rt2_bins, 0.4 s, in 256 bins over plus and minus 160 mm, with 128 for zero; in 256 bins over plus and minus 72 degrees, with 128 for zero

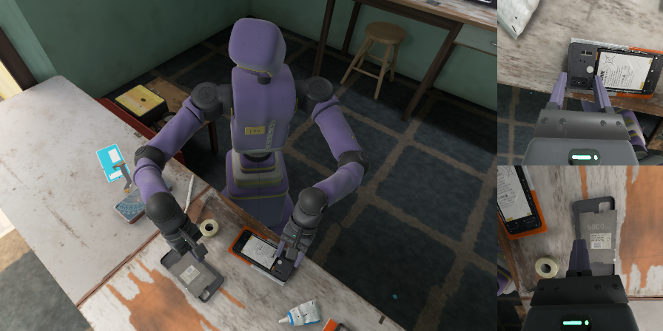R 495 -203 57, 30 34 -89, 72 -69 -2, 0. L 506 22 32, 36 -27 -89, -60 -80 0, 40. Camera 772 -109 759, -62 6 -79, 9 100 0

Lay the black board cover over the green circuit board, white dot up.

0 128 128 128 128 128 128 255 128 128 127 128 128 128 113
